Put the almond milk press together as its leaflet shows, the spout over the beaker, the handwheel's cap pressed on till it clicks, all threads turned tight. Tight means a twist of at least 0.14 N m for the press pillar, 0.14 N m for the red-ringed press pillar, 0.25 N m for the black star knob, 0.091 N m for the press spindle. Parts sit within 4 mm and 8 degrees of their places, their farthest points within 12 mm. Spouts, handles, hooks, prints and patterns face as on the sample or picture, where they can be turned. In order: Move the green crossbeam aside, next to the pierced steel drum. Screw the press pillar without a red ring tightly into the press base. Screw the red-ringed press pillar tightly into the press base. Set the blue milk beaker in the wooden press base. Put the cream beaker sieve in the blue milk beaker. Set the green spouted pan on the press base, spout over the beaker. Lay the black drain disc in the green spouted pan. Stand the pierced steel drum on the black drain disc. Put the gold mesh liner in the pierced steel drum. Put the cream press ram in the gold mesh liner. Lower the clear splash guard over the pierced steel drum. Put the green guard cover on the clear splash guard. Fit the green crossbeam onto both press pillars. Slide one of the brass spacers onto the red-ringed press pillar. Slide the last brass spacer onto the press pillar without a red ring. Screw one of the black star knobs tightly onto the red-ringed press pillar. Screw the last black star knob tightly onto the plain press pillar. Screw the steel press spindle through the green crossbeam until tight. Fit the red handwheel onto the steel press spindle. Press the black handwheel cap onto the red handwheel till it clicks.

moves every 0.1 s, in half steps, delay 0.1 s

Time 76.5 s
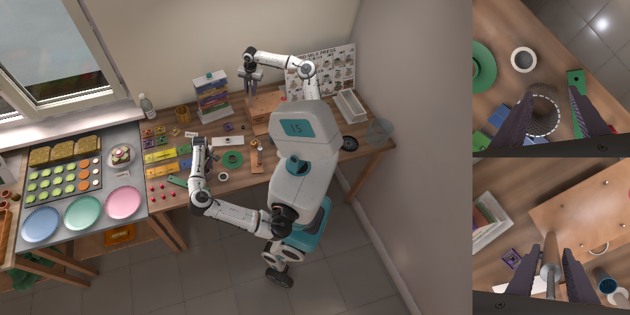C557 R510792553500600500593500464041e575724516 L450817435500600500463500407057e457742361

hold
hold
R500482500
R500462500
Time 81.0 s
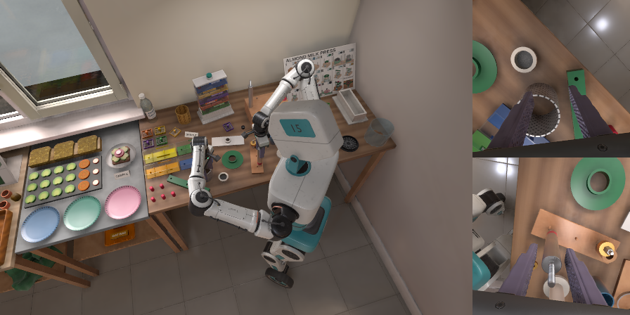C557 R519812461501600500473500596045e568717510 L450817435500600500463500407057e457742361

hold
hold
R500500500501500501476
hold
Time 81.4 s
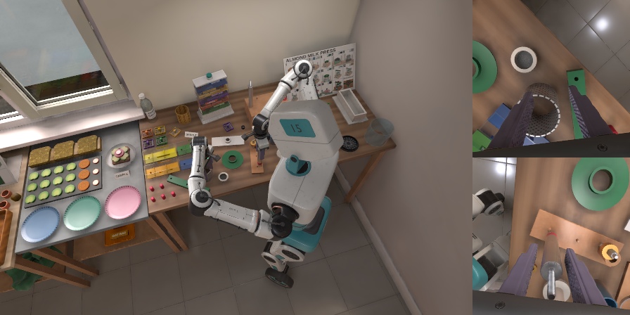C557 R519814461501600500473500596045e567718510 L450816435500600500463500407057e457742361

hold
hold
hold
hold
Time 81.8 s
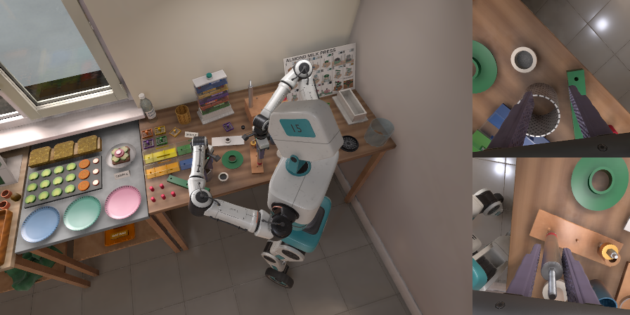C557 R519814461500600500473500596025e567717510 L450817435500600500463500407057e457742361

hold
R500500500500500500493
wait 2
R500470500
R501442504500498500500
R509434522500490500500
